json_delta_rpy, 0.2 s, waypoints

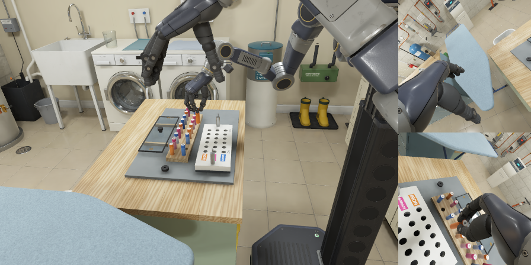R 489 -126 172, 1 0 -100, 85 53 1, 6, tips 15 34 124, 24 52 124, 6 59 126, -9 41 57, -21 40 52. L 420 361 471, 0 0 -100, -100 0 0, 96, tips 15 12 123, 21 -106 124, 4 -106 125, -13 -107 122, -28 -104 102. Base. Camera 321 816 627, 15 -85 -50, -99 -15 -5

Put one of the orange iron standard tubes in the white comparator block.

{"right": {"position": {"x": -26.3, "y": -41.7, "z": -13.4}, "rotation": {"roll": -0.2, "pitch": 0.7, "yaw": -2.5}, "grip": 0.00, "thumb": {"thumb_x": -0.1, "thumb_y": 9.2, "thumb_z": -3.0}, "index": {"index_x": -0.9, "index_y": -3.2, "index_z": -1.4}, "middle": {"middle_x": -0.4, "middle_y": -7.1, "middle_z": -3.3}, "ring": {"ring_x": -1.0, "ring_y": 1.0, "ring_z": -1.0}, "little": {"little_x": 0.1, "little_y": 0.8, "little_z": -0.6}}, "left": {"position": {"x": -0.1, "y": -0.2, "z": 0.1}, "rotation": {"roll": 0.1, "pitch": -0.1, "yaw": 0.0}}, "base": {"forward": 0.1, "left": 0.0, "turn_left": 0.0}}
